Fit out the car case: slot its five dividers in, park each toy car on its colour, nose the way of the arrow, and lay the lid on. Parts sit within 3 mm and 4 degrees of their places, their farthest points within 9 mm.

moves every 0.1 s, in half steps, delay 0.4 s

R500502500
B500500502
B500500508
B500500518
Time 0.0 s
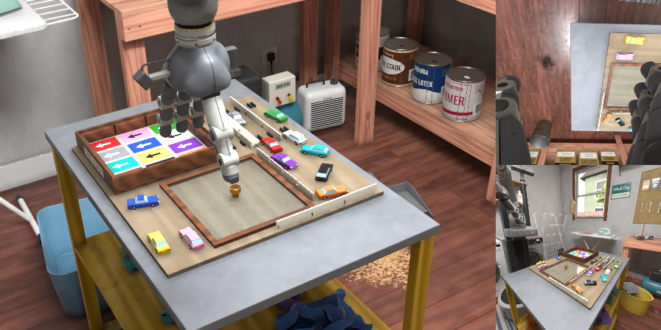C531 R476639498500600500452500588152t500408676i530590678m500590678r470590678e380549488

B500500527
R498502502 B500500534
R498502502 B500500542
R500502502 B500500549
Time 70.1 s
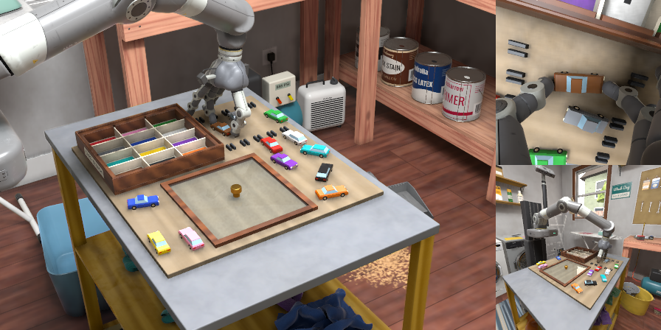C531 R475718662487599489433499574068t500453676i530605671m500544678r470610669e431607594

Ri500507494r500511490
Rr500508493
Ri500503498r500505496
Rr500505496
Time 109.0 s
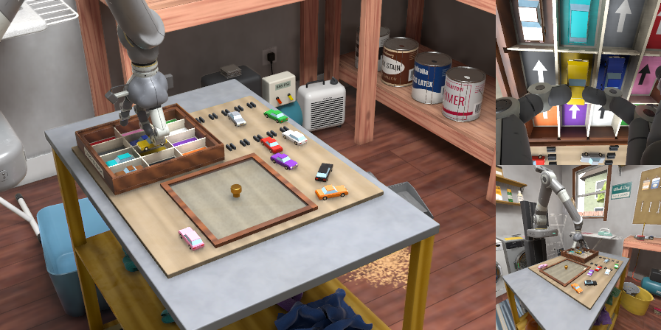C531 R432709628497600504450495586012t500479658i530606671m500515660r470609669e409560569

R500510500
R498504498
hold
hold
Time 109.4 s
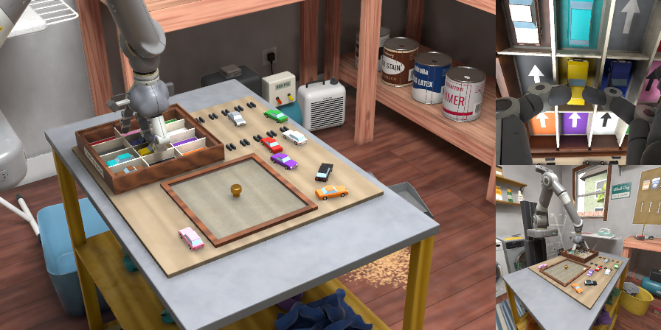C531 R432714628497600504450495586012t500479658i530606671m500515660r470609669e411563571

Rt500502499m500498499
Rt500499500m500499500
Rt500498500m500502500
Rt500496500m500503500
Rm500504500
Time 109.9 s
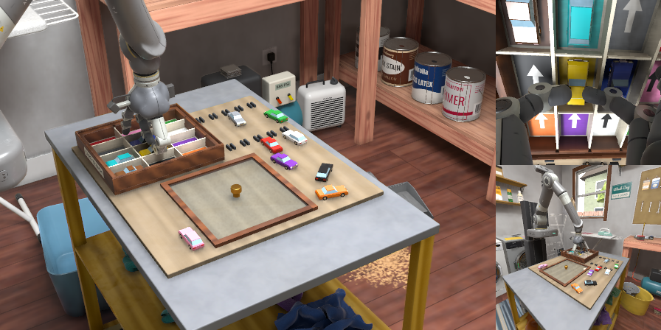C531 R433714628497600504450495586012t500479658i530606671m500515661r470609669e411563572

Rt500496501
Rt500496501
hold
Rt500496501
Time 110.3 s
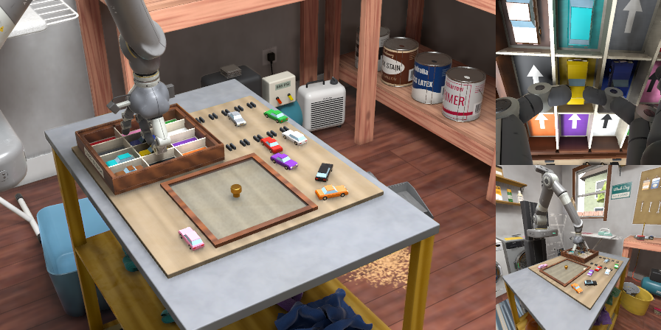C531 R433714628497600504450495586014t500479658i530606671m500516661r470609669e411563572

hold
Rt500497502
Rt500497502
hold
R498494498t500496502m500501500
R498478498
R504466498502504500500t500499501i500504497m500503500r500504497
R514462498502508500500t500503499i500511493m500502499r500510493
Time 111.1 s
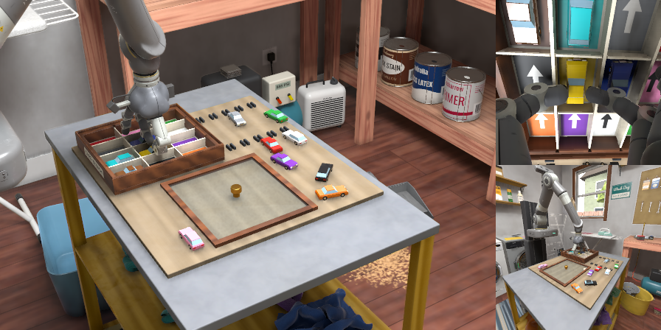C531 R432714628497600504450495586021t500475657i530606671m500519661r470609669e411563572

R540472495500520500500t500504499i500515490r500512491
R576488491500538500500i500513491r500511492
R606500484500554500500i500509493r500507494
R628502480502564500500e554544495
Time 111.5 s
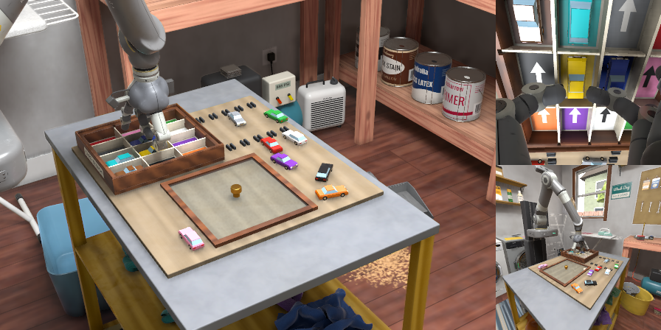C531 R433710628497600505451495587025t500472659i530606670m500520661r470609669e409561569

R640500480502568500500i500503497r500502498
R642500478502570500500r500503497
R642502480500570498500
R640502480500570498500
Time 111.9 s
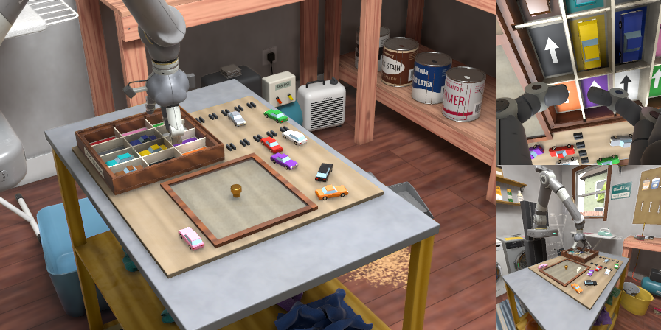C531 R452706626499600505482495598023t500476658i530622659m500521660r470622659e414564566

R636500482502568498500r500504496
R628500482502564496500
R600508486500552496500
R564524491500534496500
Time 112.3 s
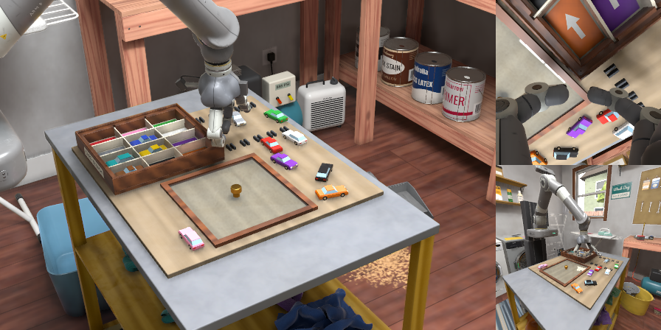C531 R480706622501600506529494596022t500476658i530624657m500522660r470622660e422571567

R532536497500516496500r500503497
R510538500
R498528500500500498500r500504496
R496514500
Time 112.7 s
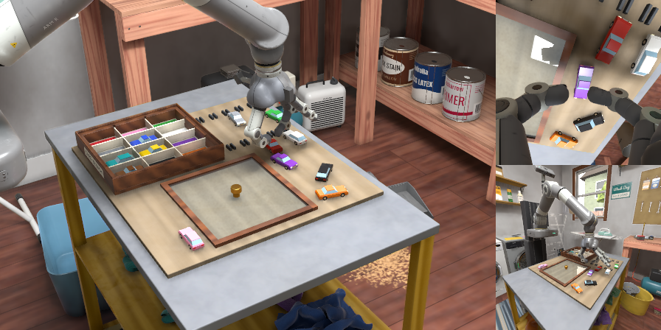C531 R508706618504600505570494572022t500476658i530624657m500522660r470622659e431584571

hold
hold
hold
hold
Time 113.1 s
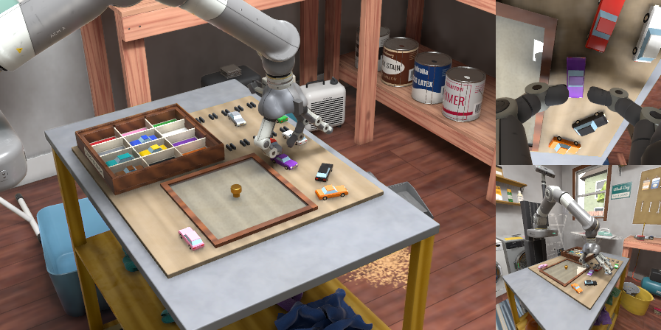C531 R513714618505600504575493566022t500476658i530624657m500522660r470621660e434591573

hold
hold
R496500498
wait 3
R498510500
R498520500
R498524498
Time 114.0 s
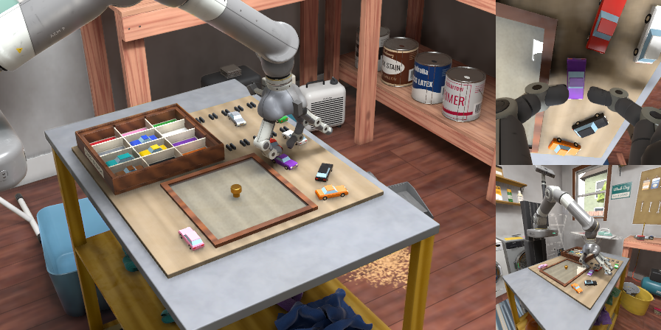C531 R513714618505600504575493566022t500476658i530624657m500522660r470621660e434591573

R498518498
hold
hold
hold
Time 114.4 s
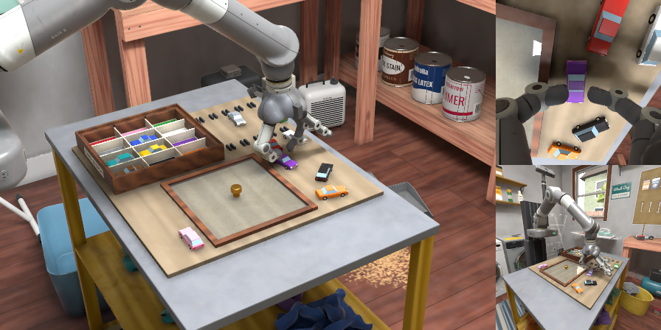C531 R513717618505600504575493566022t500476658i530624657m500522660r470621660e434592573

Rt500504500m500496500r500503497
Rt500505500m500495500
Rm500495500
Rt500504500m500495500
Rt500504500m500495500
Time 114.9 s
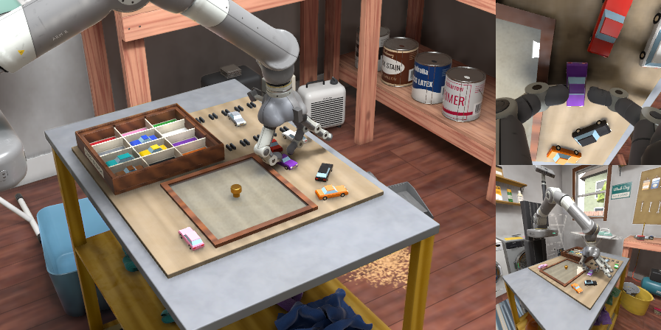C531 R513718618505600504575493566021t500476658i530624657m500521660r470621660e435593573

Rt500500499m500498499
Rt500501498i500495504m500496497r500501499
Ri500493506r500498502
Rt500503499i500492506m500495498r500496503
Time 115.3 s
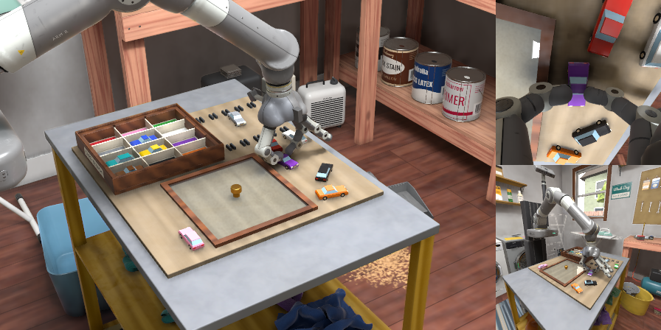C531 R513718618505600504575493566013t500480658i530624657m500517660r470620661e435593573

Rt500503499i500492506r500497503
Ri500492506r500497502
Rr500497502
Ri500494504
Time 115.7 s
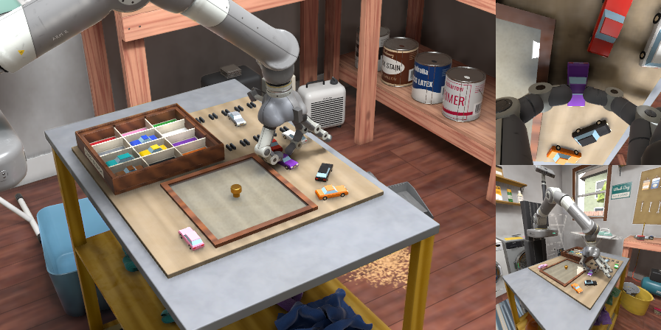C531 R513718618505600504575493566013t500480658i530620661m500516660r470618663e435593573

Ri500503498
Ri500503498r500502499
Rr500502499
Ri500503498
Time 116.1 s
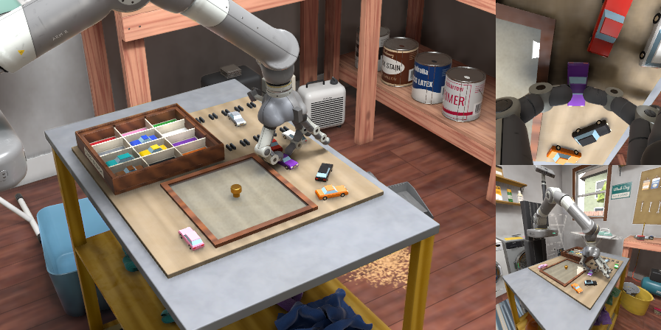C531 R513718618505600504575493566013t500480658i530611667m500516660r470611668e435593573

Ri500503498r500501499
Ri500503498
Ri500503497r500501499
hold
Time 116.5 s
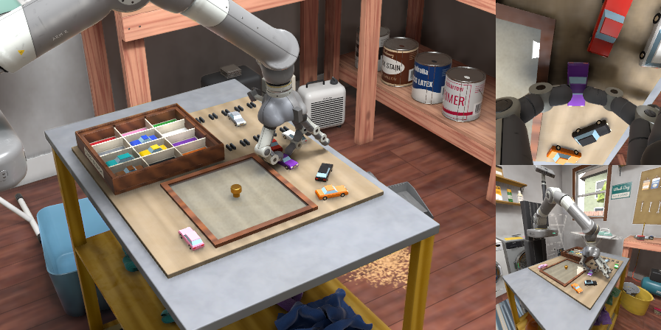C531 R513718618505600504575493566013t500480658i530613666m500516660r470611668e435593573

hold
hold
R498484498
R496464498
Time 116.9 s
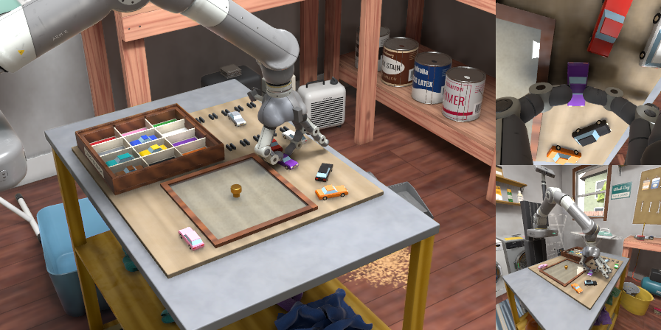C531 R513718618505600504575493566013t500480658i530617663m500516660r470607671e435593573

R492442500502504500500
R482432504500512500500
R458436511500532502500
R432448523500554502500
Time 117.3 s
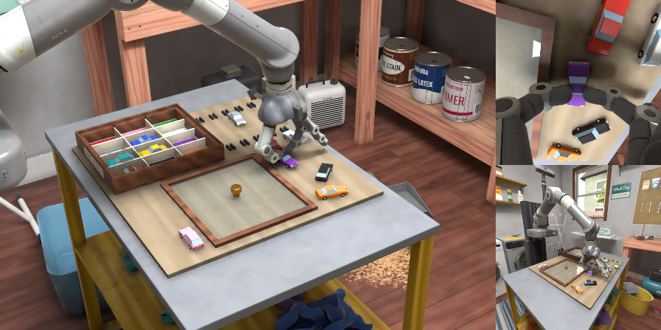C531 R513716618505600504575493566012t500480658i530618662m500516660r470606671e435593573

R413470529498568502500
R403490532498576502500
R401502534500582502500
R397500534500586502500e453480549
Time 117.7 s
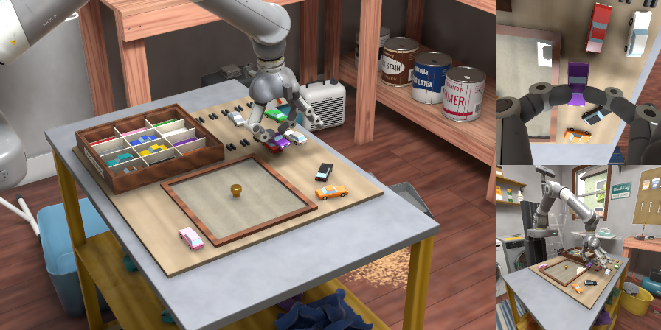C531 R504701621506600504588493546012t500480658i530618662m500516660r470606671e425579575

R393500534500586504500e451484547
R391500534500588504500
R393502534500588502500
R399500532500582502500
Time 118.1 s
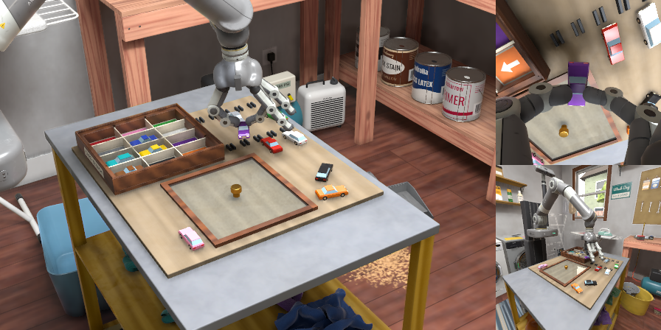C531 R486700627506600500600494495012t500480658i530618662m500516660r470606671e415571582

R414504527502572502500
R442516519502550502500
R466528509500526502500
R486532502500510500500
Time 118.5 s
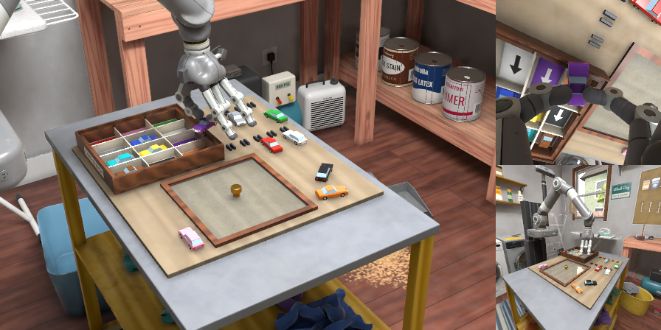C531 R463700635504600497575496434012t500480658i530618662m500516660r470606671e400564591

R496528500500502500500
R498516498
hold
R498500498
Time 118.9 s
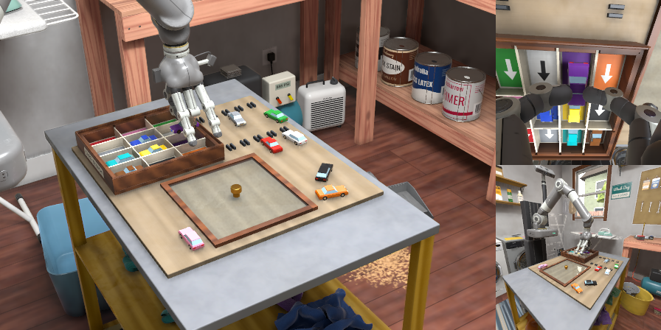C531 R451704639502600497550497414012t500480658i530618662m500516660r470606671e392563597

hold
R498504500
R498514498
R498524498
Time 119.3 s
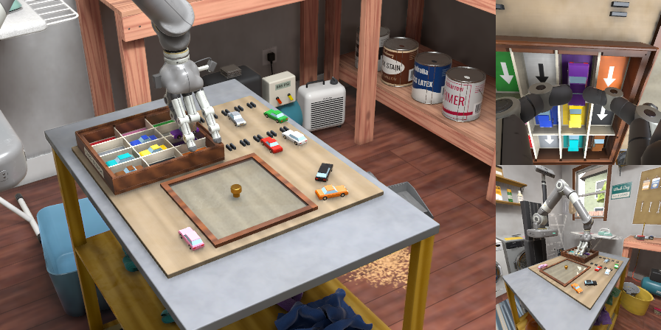C531 R451707639502600497550497414012t500480658i530618662m500516660r470606671e393565599

R498528498
R498526498
R498522498i500502498r500502499
R496516500r500502499
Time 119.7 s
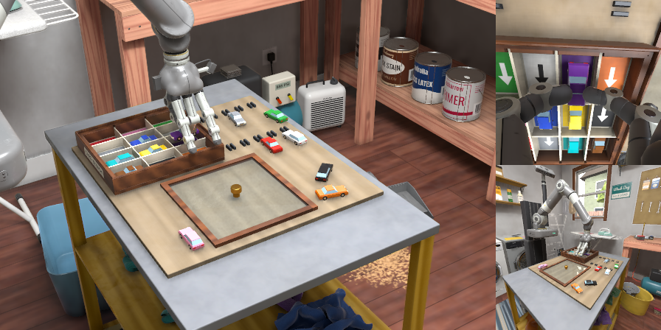C531 R451709639502600497550497414012t500480658i530618662m500516660r470606671e394566599

R496510500r500501499
Ri500501500r500501499
Ri500499501r500501499
Ri500500501
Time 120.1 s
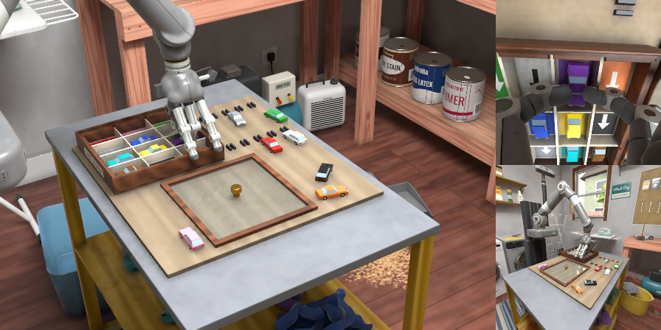C531 R452713638502600496550496414012t500480658i530619661m500516660r470612667e396568601

Rt500502499i500501499m500497499
Rt500501500i500501499m500499500r500501500
Rt500499500m500501500
Rt500497500m500503500
Rt500496500m500504500r500502498
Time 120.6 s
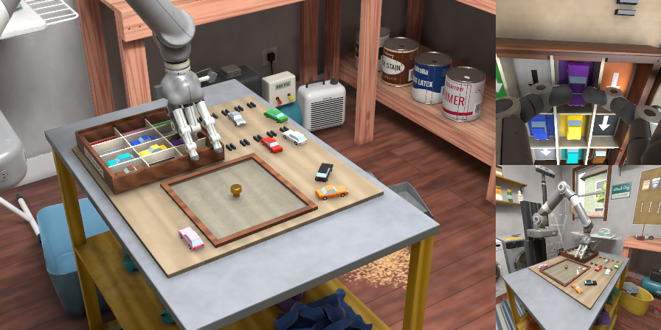C531 R452714638502600496550496414012t500480658i530620661m500516660r470614666e396569602

Rr500505497
Rr500499501
Rt500498500r500498502
Rr500495504
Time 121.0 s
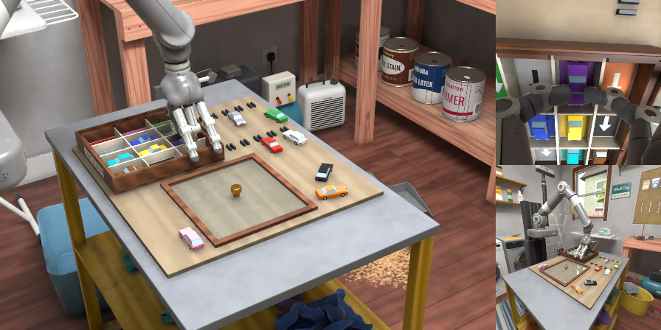C531 R451714638502600497550497414016t500478658i530621660m500518661r470615665e396569601

R498502500
Rt500501500
Rt500501500
Rr500498502
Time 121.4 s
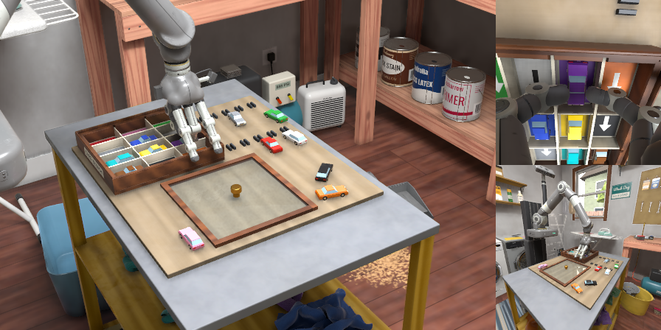C531 R451714638502600497550497414020t500476658i530621660m500520661r470615665e396569601

R498498500t500499501m500501500
R498486498r500497502
R498472500t500499500r500499501
R504462502500496498500m500502500
R516464508498486498500i500502499m500501499r500507495
R540478525498466498500i500503498r500508493
R563494543496444498500i500503498r500506495
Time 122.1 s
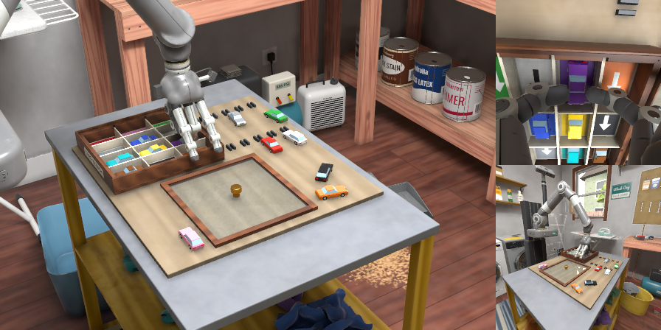C531 R451713638502600497550497414021t500476658i530621660m500520661r470614666e395568601

R587502557494424496500t500501500r500505496
R601502568496410494500i500501499r500505496
R607500572498406492500r500505496
R609500570500406492500r500504496
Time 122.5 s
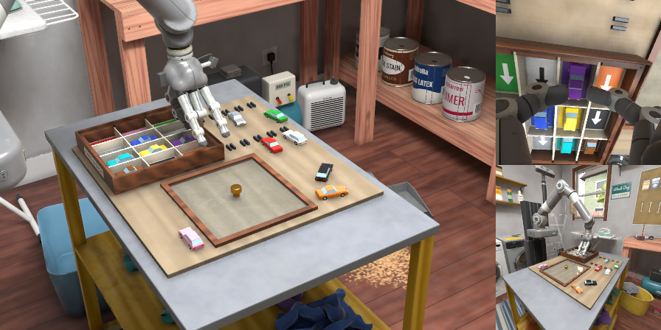C531 R456706641504600497561495421022t500476658i530623658m500521660r470617664e395567599

R601502566500412492500r500503497
R593502560502418492500r500504497e574604497
R579500551504430492500r500505496
R569500539504442494500r500503497
